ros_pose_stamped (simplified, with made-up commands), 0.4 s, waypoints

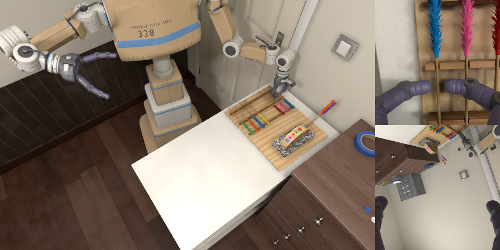R 404 -251 491, 28 88 -38, -85 41 33, 126, tips 0 -74 146, 0 74 147. L 388 544 21, 17 4 -98, 24 -97 0, 14, tips 0 16 130, 0 -15 130. Base. Camera 1042 -173 1062, -52 15 -84, 33 94 -4
right_pose: {position: {x: 0.4044, y: -0.2506, z: 0.4908}, orientation: {x: -0.361, y: 0.747, z: 0.405, w: 0.385}}
right_gripper: {position: 0.1261}
right_thumb: {thumb_x: 0.0000, thumb_y: -0.0744, thumb_z: 0.1461}
right_index: {index_x: 0.0000, index_y: 0.0737, index_z: 0.1467}
left_pose: {position: {x: 0.3875, y: 0.5445, z: 0.0209}, orientation: {x: -0.989, y: -0.119, z: -0.088, w: 0.012}}
left_gripper: {position: 0.0140}
left_thumb: {thumb_x: 0.0000, thumb_y: 0.0158, thumb_z: 0.1297}
left_index: {index_x: 0.0000, index_y: -0.0149, index_z: 0.1301}
base: {forward: 0.0000, left: 0.0000, turn_left: 0.000}

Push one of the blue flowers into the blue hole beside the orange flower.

right_pose: {position: {x: 0.4044, y: -0.2507, z: 0.4908}, orientation: {x: -0.360, y: 0.747, z: 0.406, w: 0.384}}
right_index: {index_x: 0.0000, index_y: 0.0736, index_z: 0.1468}
left_pose: {position: {x: 0.3878, y: 0.5435, z: 0.0187}, orientation: {x: -0.989, y: -0.119, z: -0.089, w: 0.011}}
left_gripper: {position: 0.0138}
left_thumb: {thumb_x: 0.0000, thumb_y: 0.0157, thumb_z: 0.1297}
left_index: {index_x: 0.0000, index_y: -0.0147, index_z: 0.1301}
base: {forward: -0.0001, left: 0.0000, turn_left: 0.000}
